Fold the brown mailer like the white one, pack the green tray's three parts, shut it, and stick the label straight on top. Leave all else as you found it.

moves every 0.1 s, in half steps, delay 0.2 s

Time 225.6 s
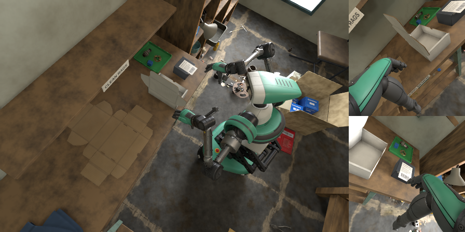C567 R593745422499600500430500571096t515488623i521606624m504606625r487607622l472604602e674719458 L546745344501600500571499429096t515512623i521394624m504394625r487393622l472396602e585761279

hold
R502494500 L502496498
R502484498e502490498 L502486498e498492502
R504472496502500502500e504478496 L504472498502500502500e498480500
R504460496e507464491 L504460496e504464496
R506454496e509458489 L506454496e504456496
R502448498e509456487 L504450498e498452500
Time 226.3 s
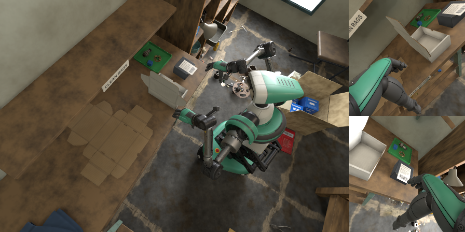C567 R594741422499600501430499571096t515488623i521606624m504606625r487607622l472604602e674717458 L547740343500600501571500429096t515512623i521394624m504394625r487393622l472396602e584759279

R500454500e509456489 L500452500e502452498
R500458500e509456491 L500456500e506450494
R502458500e511452491 L502458500e511448489
R502454500e513450489 L502454500500500502500e511446487
R500458500e513452489 L500458500e511448489
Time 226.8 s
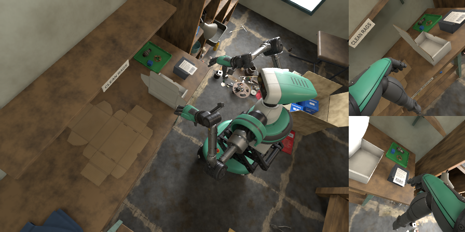C567 R594728421499600501430499571096t515488623i521606624m504606625r487607622l472604602e677705454 L547728343500600501571500429096t515512623i521394624m504394625r487393622l472396602e585747278

R498460500e511456489 L500460500e509450491
R498462500e509458489 L500462500e509452491
R500462500e509458491 L500462500e509454491
R502460500e511456491 L500460500e509450491
R500460500e511454491 L500458502e509448491
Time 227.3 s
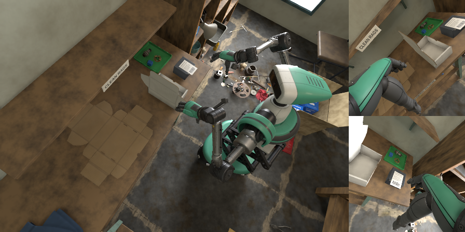C567 R594717421499600501430499571096t515488623i521606624m504606625r487607622l472604602e680692451 L547717343500600500571500429096t515512623i521394624m504394625r487393622l472396602e587733275

R500458502e511454489 L500458502e507446491
R500460502e509456489 L500458500e507448491
R500460500e507458489 L500462500e508452493
R498462500e507458489 L500462500e508452493
R498460500e507458489 L500458500500500500500e508448493
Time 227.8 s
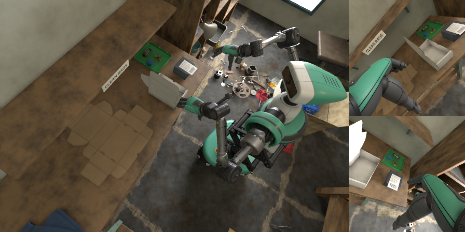C567 R594706421499600501430499571096t515488623i521606624m504606625r487607622l472604602e682680448 L547706343500600500571500429096t515512623i521394624m504394625r487393622l472396602e590719273

R500460500e507458491 L500458500e508448493
R500460502e507458491 L498460502e508448493
R498460502e507458489 L498458502500500500500e508446493
R498462502498500500500e505460490 L498462502e506448496
R498470502e504466494 L498468502e506456494
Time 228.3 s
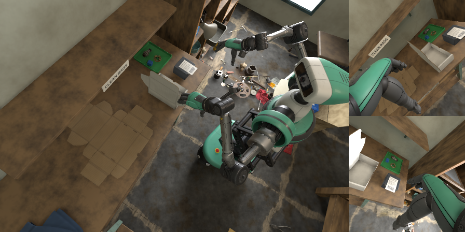C567 R594695422499600501430499571096t515488623i521606624m504606625r487607622l472604602e684669445 L547695343500600500571500429096t515512623i521394624m504394625r487393622l472396602e592705271

R498478502e504470496 L498478500e508466493
Re502484500 L500490500500500500500
R500498500
R500502500500500498500
L498498502
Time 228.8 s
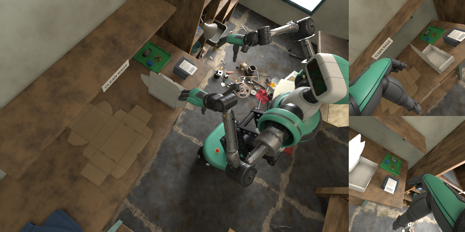C567 R593690422499600500430499571096t515488623i521606624m504606625r487607622l472604602e685661444 L546689343500600500571500429096t515512623i521394624m504394625r487393622l472396602e593695270

hold
hold
R502496498
R500500494494500502500
R497504484484500505500
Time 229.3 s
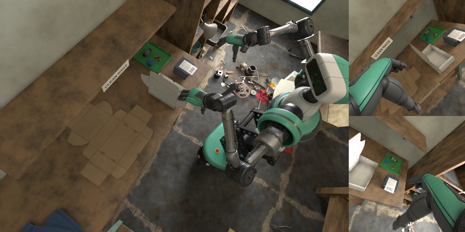C567 R593690422500600500430500571096t515488623i521606624m504606625r487607622l472604602e685661444 L546689344500600500571500429096t515512623i521394624m504394625r487393622l472396602e593695270

R494510472475502508500e505508510
R493512460463504511500e509508513
R492510448451504512500e512514519
R493504436439506513500e512520523
R494494426427512514500e512524525
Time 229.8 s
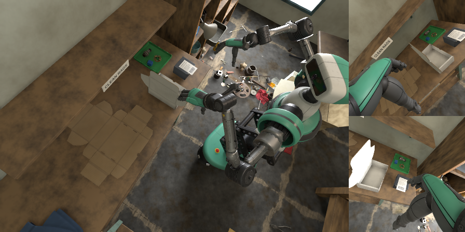C567 R591692412492596473430514570096t515488623i521606624m504606625r487607622l472604602e686664447 L546689344500600500571500429096t515512623i521394624m504394625r487393622l472396602e593695270

R496482420415518511500e516526527
R500464420404522506500e518530529
R504444425392526501500e523536532
R507422439381530493500e527540534
R509404461372532484500e527548534
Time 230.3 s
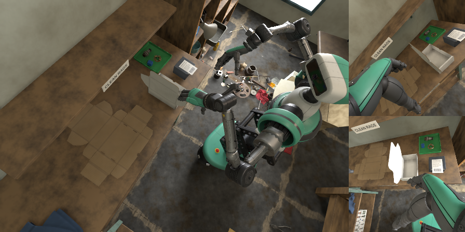C567 R589684390475547415439560551096t515488623i521606624m504606625r487607622l472604602e691671454 L546689344500600500571500429096t515512623i521394624m504394625r487393622l472396602e593695270

R507390489364534475500e531548534 L502498500
R506388522357534465500e539548533
R503394558350532458500e541550531
R501406592346528452500e542554529
R499430618348526452500e542552525
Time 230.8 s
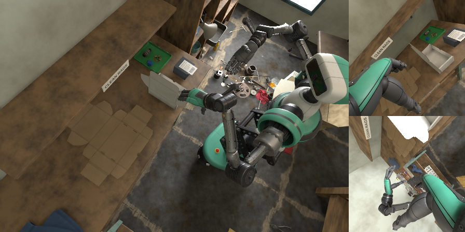C567 R590653391445449434463586464096t515488623i521606624m504606625r487607622l472604602e699682462 L546689344500600500571500429096t515512623i521394624m504394625r487393622l472396602e593695270

R499450635356524457500
R503470642365524465500
R509494646371526468500
R515518643375526472500
R523544637378526474500e539530509
